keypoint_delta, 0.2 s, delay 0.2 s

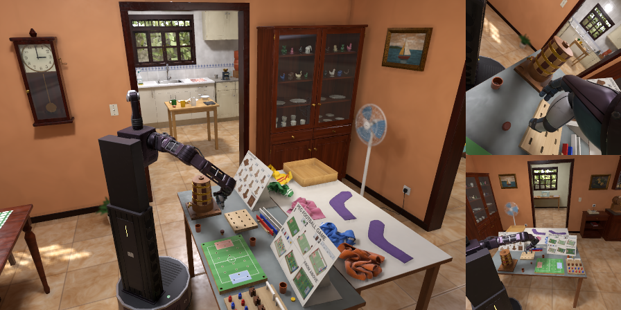R -84 931 1521, -2 100 0, -38 -1 92, 45, tips 13 11 104, 20 68 106, 5 68 105, -9 34 55, -18 33 50. Base. Camera 1127, -1 38 93, 100 2 0

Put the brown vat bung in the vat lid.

R504605489475499491535501509t500500500i500501500m500501500l500500500
